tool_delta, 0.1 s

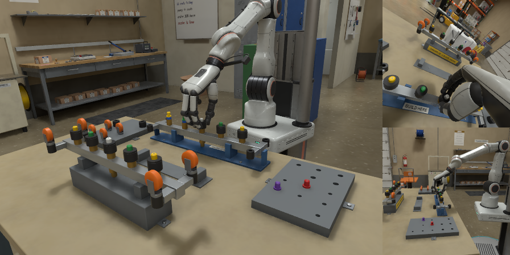R 26 296 895, 1 100 0, -82 0 -58, 22, tips 21 46 176, 34 89 178, 9 90 178, -14 61 80, -31 59 72. Base. Camera 402, -2 33 94, 100 5 0

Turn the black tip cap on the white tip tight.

R500499500500499523485t502511497i498492498m500493498r500500500l501500500 B500500500
